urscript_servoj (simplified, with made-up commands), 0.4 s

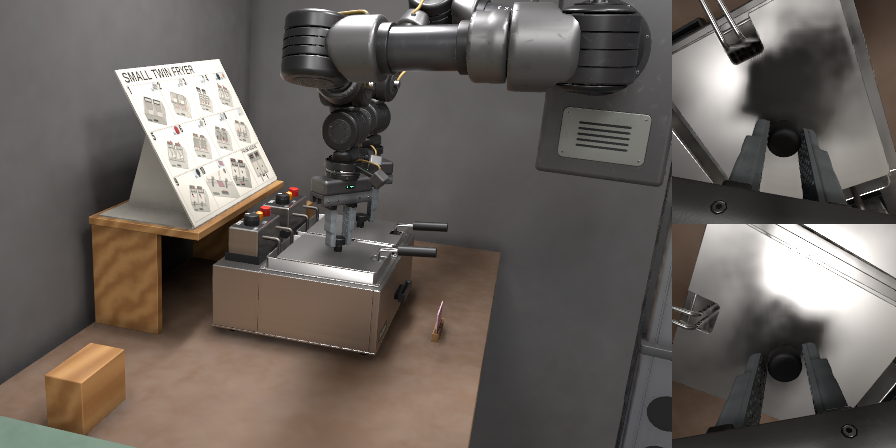R joints 100 7 -130 96 -51 5 -140, 508 -107 968, 0 0 -100, 68 73 0, 33. L joints 87 8 -107 94 -73 -4 146, 485 64 968, 0 0 -100, 50 87 0, 26. Torso joints 868. Base. Camera 0 1235 1378, 37 -88 -29, -91 -40 6
right: servoj([1.7387, 0.1267, -2.2674, 1.6812, -0.8836, 0.0930, -2.4367])
right: rq_move(179)
left: servoj([1.5171, 0.1392, -1.8645, 1.6386, -1.2775, -0.0758, 2.5443])
left: rq_move(194)
set_torso([0.868])
set_base([0.000, 0.000, 0.0000])

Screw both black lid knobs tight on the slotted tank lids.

right: servoj([1.7364, 0.1283, -2.2625, 1.6796, -0.8888, 0.0926, -2.4087])
right: rq_move(203)
left: servoj([1.5199, 0.1382, -1.8700, 1.6381, -1.2714, -0.0728, 2.5186])
left: rq_move(205)
